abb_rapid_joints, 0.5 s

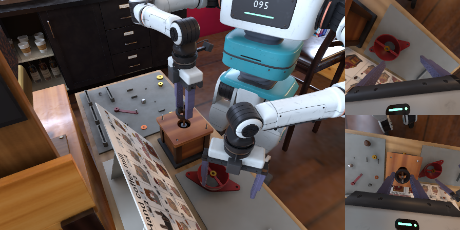R joints 88 23 -85 92 -92 95 -85, 468 -69 969, 1 0 -100, 42 91 0, 54. L joints 79 24 -89 68 -98 84 -116, 567 161 862, 0 0 -100, -35 94 0, 126. Torso joints 385. Base. Camera 932 272 1455, -57 -48 -66, -62 78 -3
T_ROB_R: MoveAbsJ [88.4,22.6,-84.8,92.4,-91.7,94.7,-85.3], vmax, fine, tool0;
T_ROB_R: g_MoveTo 53.7;
T_ROB_L: MoveAbsJ [79.4,24.4,-88.6,67.6,-98.0,83.6,-116.1], vmax, fine, tool0;
T_ROB_L: g_MoveTo 126.1;
Set_torso [385.4];
Set_base [0.0,0.0,0.0];

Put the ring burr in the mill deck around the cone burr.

T_ROB_R: MoveAbsJ [86.4,22.8,-86.0,92.7,-93.6,92.8,-85.3], vmax, fine, tool0;
T_ROB_R: g_MoveTo 43.7;
Set_base [0.0,0.1,0.0];
